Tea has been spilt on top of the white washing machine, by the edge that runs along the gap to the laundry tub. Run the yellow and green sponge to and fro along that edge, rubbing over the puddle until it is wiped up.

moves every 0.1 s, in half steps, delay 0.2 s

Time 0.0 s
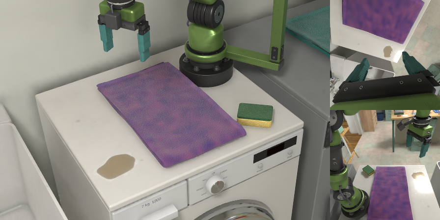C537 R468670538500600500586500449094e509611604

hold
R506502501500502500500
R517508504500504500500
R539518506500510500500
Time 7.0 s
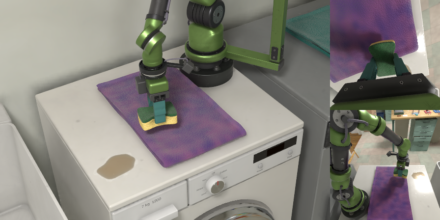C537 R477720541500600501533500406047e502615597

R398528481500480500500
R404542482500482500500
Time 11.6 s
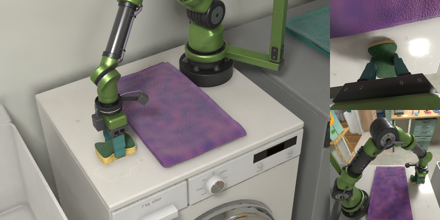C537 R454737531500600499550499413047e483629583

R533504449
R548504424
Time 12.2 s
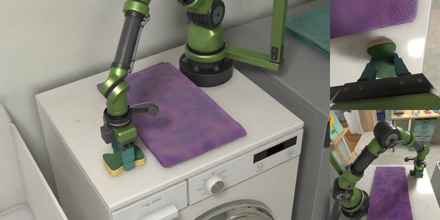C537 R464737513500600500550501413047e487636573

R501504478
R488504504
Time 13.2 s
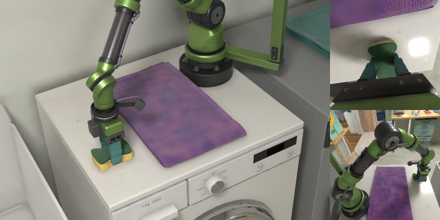C537 R451737527500600499550499413047e481632581

R477502548
R485498533
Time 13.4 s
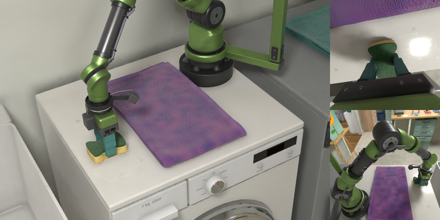C537 R447737534500600499550499413047e480631585

R492498517
hold
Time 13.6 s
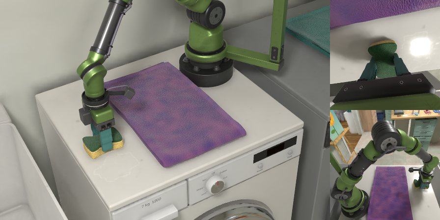C537 R445737537500600499550499413047e480630587

hold
hold
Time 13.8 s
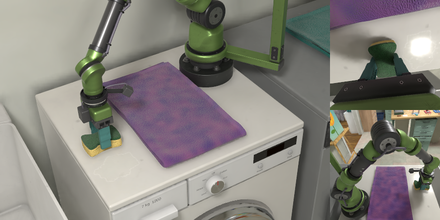C537 R445737538500600500550500413047e480630587

R502502502500500500527
hold
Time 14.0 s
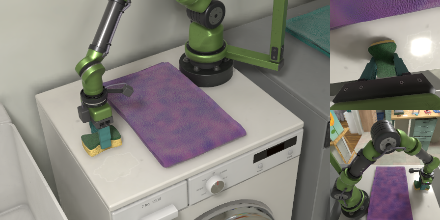C537 R445737538500600500550500413047e480630587

hold
hold
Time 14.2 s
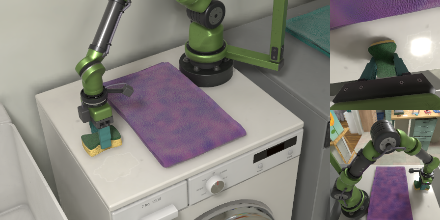C537 R445737538500600499550499413047e480629587

hold
hold
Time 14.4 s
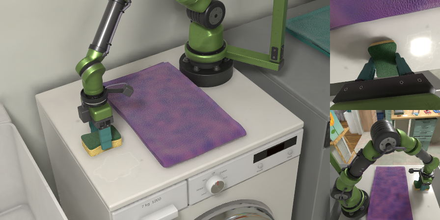C537 R445737538500600500550500413070e480630587

R500494498500500500521
R500486498
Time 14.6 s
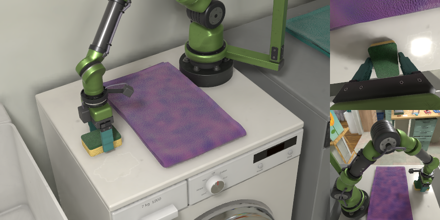C537 R445737538500600500550500413074e480630587

R500470500
R502452502
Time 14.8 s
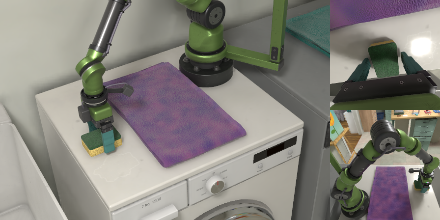C537 R445736538500600500550500413094e480629587

R503434504
R505420507
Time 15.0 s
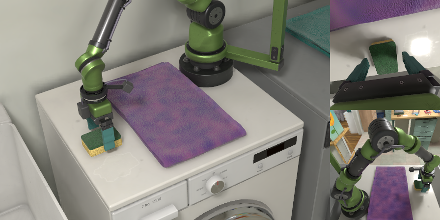C537 R445731538500600500550500413094e482627589

R510420511
R512430512
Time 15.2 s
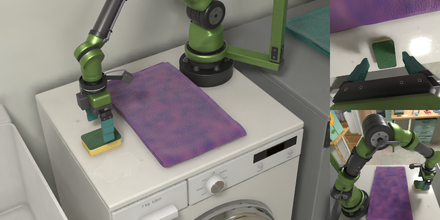C537 R446722539500600500550500413094e485623592

R512448512
R510466511
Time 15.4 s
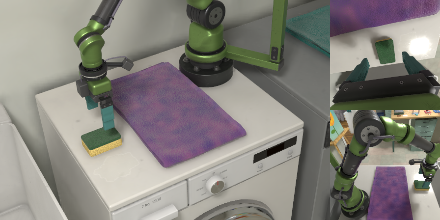C537 R447714540500600499550500413094e489620595

R505482505
R502494502
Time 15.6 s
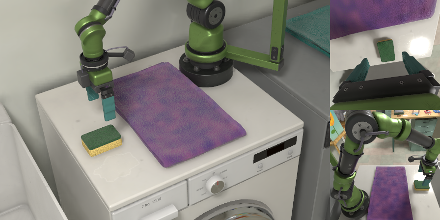C537 R448710541500600500550500413094e491618597

hold
hold
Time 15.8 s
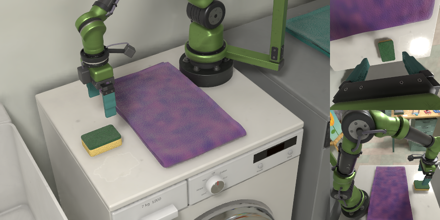C537 R448709542500600500550500413094e491618597

hold
hold
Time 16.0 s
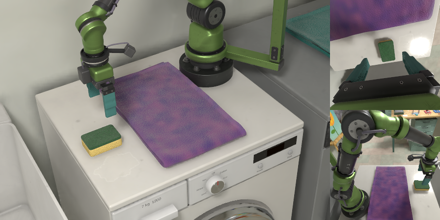C537 R448710542500600500550500413094e491618597

hold
hold
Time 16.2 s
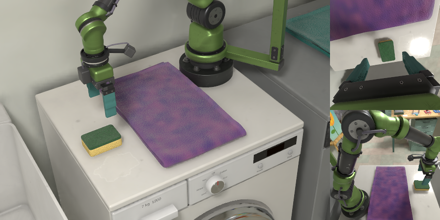C537 R448710542500600500550500413094e491618597

hold
hold
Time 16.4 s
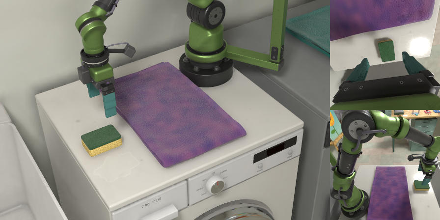C537 R448710542500600500550500413094e491618597

hold
hold
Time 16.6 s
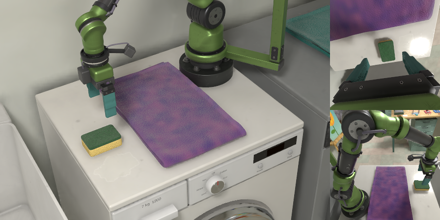C537 R448710542500600500550500413094e491618597

hold
hold
